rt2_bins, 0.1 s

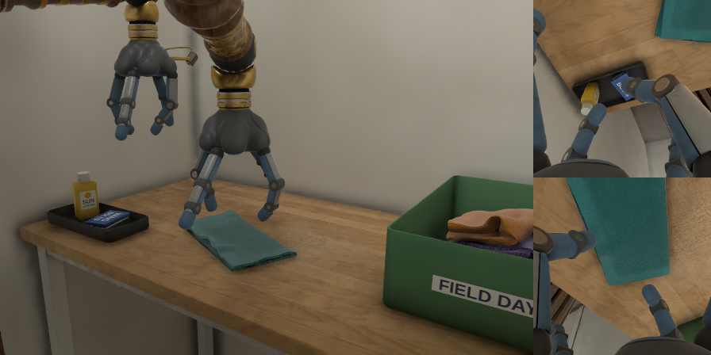R 459 -29 85, 0 -1 -100, 4 -100 1, 90, tips 0 -55 179, 146 0 157, 0 55 179, -146 0 157. L 509 233 209, 0 0 -100, 37 -93 0, 38, tips 0 12 179, 116 0 177, 0 -45 178, -129 0 171. Base. Camera -181 -481 339, 83 50 -25, 52 -86 0

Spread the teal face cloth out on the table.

0 130 130 128 128 127 120 137 128 128 128 128 128 128 128 128 128 128 128 128 128 128 128 128 128 128 206 128 128 128 128 128 128 128 128 128 128 128 128 128 128 128
